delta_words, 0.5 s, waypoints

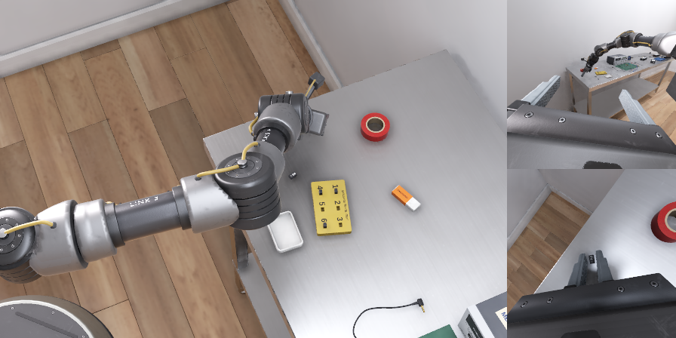R 73 1532 1007, 18 84 51, 94 0 -33, 18. L -612 1249 1040, 98 7 -18, -19 22 -96, 110. Camera 1550, -2 87 50, 100 3 0

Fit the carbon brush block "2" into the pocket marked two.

R right 0 close 18 L right 0
